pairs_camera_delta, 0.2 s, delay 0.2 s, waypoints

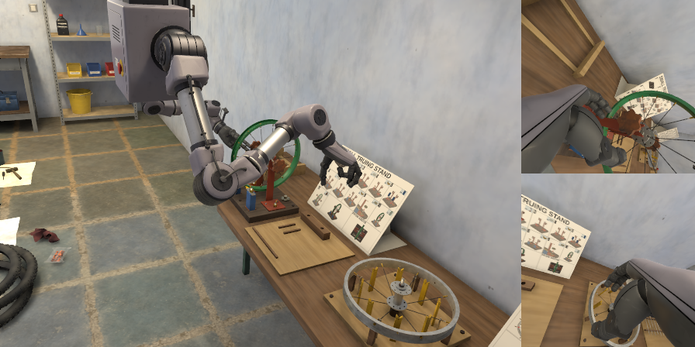R 227 24 1181, -6 90 43, 99 2 10, 64, tips 14 7 124, 24 86 125, 5 87 126, -11 40 66, -27 38 60. L -82 -138 1809, 44 41 -80, -61 -51 -60, 66, tips 17 -6 124, 24 -88 125, 5 -86 125, -11 -41 61, -27 -39 55. Base. Camera 871, 6 -90 -42

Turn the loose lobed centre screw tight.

R: position x=+0 y=+0 z=-1 rotation rx=-0.1 ry=-0.1 rz=+0.3 grip=+1 thumb thumb_x=+0 thumb_y=+0 thumb_z=+0 index index_x=+0 index_y=+0 index_z=+0 middle middle_x=+0 middle_y=+0 middle_z=+0 ring ring_x=+0 ring_y=+1 ring_z=-1 little little_x=+0 little_y=+0 little_z=+0 | L: position x=-67 y=-10 z=+12 rotation rx=+0.2 ry=+0.2 rz=-0.2 grip=-2 thumb thumb_x=-1 thumb_y=-1 thumb_z=+0 index index_x=+0 index_y=+1 index_z=+0 middle middle_x=+0 middle_y=+0 middle_z=+0 ring ring_x=+0 ring_y=+0 ring_z=+5 little little_x=+0 little_y=+2 little_z=+5 | base forward=+0 left=+0 turn_left=+0.0
